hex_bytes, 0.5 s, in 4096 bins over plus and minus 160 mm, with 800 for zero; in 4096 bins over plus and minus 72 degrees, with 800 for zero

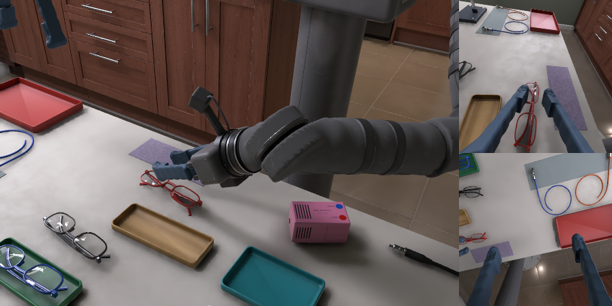R -328 260 715, 0 100 0, -81 0 59, 124. L -86 437 581, -66 54 52, 62 0 79, 25. Camera 499, 2 58 82, 100 -3 0

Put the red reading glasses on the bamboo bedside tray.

80080080080080080000073680C88C800800800CC1
